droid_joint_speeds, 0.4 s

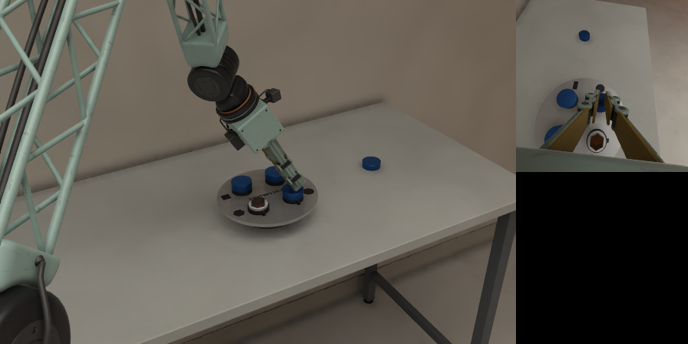R joints 7 44 115 -90 22 -45, 815 -220 113, 29 -42 -86, -83 -56 0, 14. Torso joints 222. Base. Camera -280 -337 787, 85 15 -51, 15 -99 -4

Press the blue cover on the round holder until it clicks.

[0.01, -0.07, 0.00, 0.13, 0.00, -0.14, 0.69, -0.001, 0.000, 0.000, 0.000]
